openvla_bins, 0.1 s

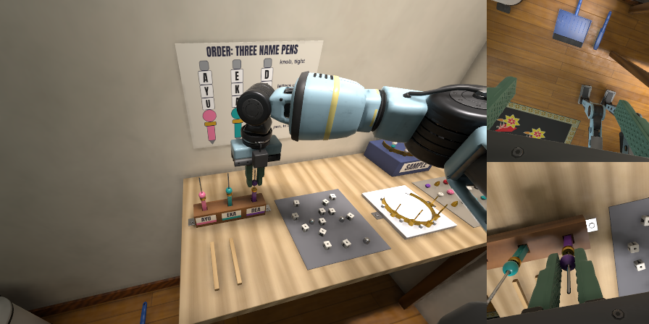R 29 50 516, 0 81 59, 97 -14 18, 16. L -471 102 232, 0 81 59, 95 -18 25, 110. Base. Head -18 36. Camera 464, 0 -81 -59

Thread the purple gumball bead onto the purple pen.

128 130 129 128 128 128 61 128 128 128 128 128 128 255 128 128 128 128 128
